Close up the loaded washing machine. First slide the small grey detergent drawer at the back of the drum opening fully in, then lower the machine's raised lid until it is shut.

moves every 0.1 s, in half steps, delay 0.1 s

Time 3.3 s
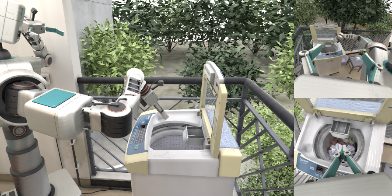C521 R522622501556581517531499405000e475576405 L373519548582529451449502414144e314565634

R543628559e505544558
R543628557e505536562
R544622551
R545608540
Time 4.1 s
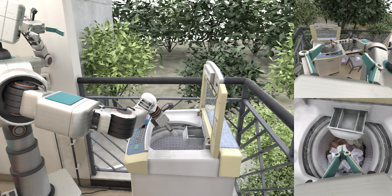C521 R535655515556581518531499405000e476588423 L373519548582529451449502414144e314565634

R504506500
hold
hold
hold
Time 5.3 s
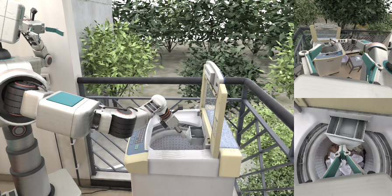C521 R548657514555581518531500405000e476590427 L373519548582529451449502414144e314565634

R579500489
R573500490
R563500491
R552500494
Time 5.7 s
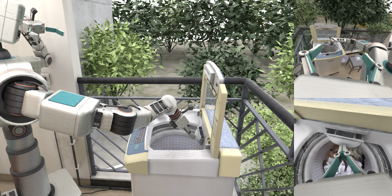C521 R561657512555581519531500405000e476590432 L373519548582529451449502414144e314565634

R534500495
R522500496
hold
hold
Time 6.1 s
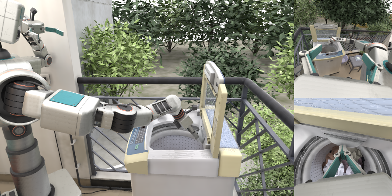C521 R564657512555582518531501405000e476590436 L373519548582529451449502414144e314565634

hold
R488486499
R462470497
R439444493498496496500
R423426488494492497500
R424400482488484497500
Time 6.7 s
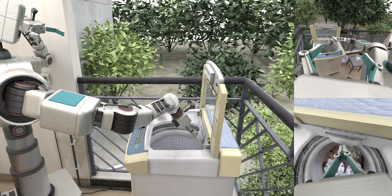C521 R560653512556581518531500405000e476588431 L373519548582529451448502414144e314565634

R432386475484478495511
R443372469477472494500
R451366464473468494533
R461362463471464492500
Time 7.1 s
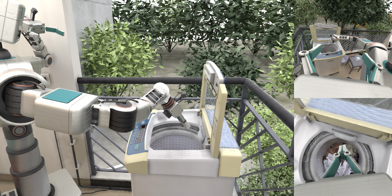C521 R550637508557580518541492409003e477579420 L373519548582529451448502414144e314565634

R469366462469462492528
R477368462469460492500
R483370461467460493529
R489372463467458491500
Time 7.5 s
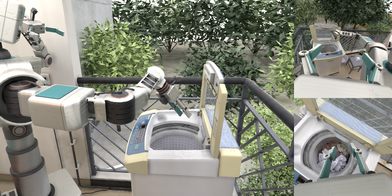C521 R545615502557580517557476421054e477568412 L373519548582529451448502414144e314565634

R495374464469460490529
R501376464469460490500e488430477
R507372461469460490519
R513370461469460490500
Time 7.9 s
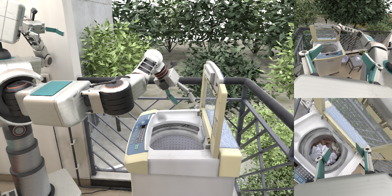C521 R543595497558580516571461441096e476557408 L373519548582529451448502414144e314565634

R519368460469460490500
R531368459471462490500
R543368456471464490500
R563378457473466492500
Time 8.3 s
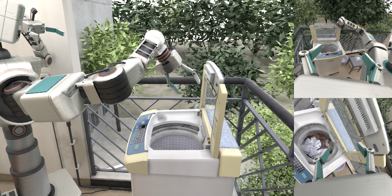C521 R546575490559579516579449465108e474546406 L373519548582529451449502414144e314565634

R581394457477470492500
R601436464483478493500
R614482471488486495500
R609524479
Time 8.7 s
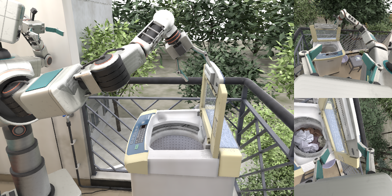C521 R557557484559579516581443486108e473538411 L373519548582529451449502414144e314565634

R595552488
R574564494
R556562497
R536546499
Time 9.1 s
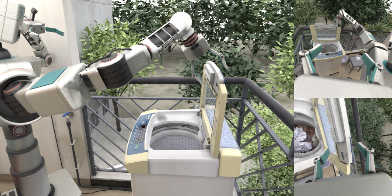C521 R572561481559580515581442490108e475540420 L373519548582529451449502414144e314565634

hold
hold
hold
R500502500
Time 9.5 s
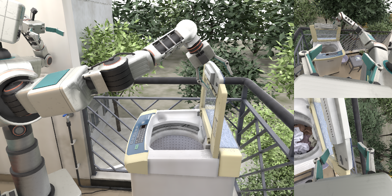C521 R578568481559579515581442490108e476543421 L373519548582529451449502414144e314565634

hold
R498500500500500500477
R482494501
R464486503500500500460
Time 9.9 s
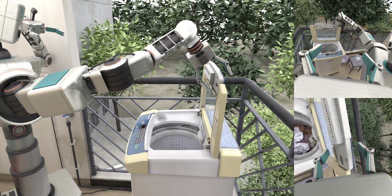C521 R578568481559579515580441490106e476543421 L373519548582529451449502414144e314565634

R444482505500500500460
R430482506500500500476
R416492509
R410502509498502502500
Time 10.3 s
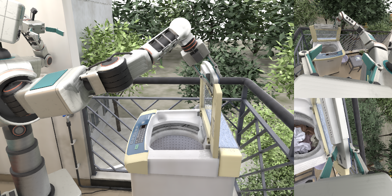C521 R570565482560579515580441490043e475542416 L373519548582529451448502414144e314565634

R399508512496502502500
R389514513494504504500
R381526516492506505500
R377538516490506505500
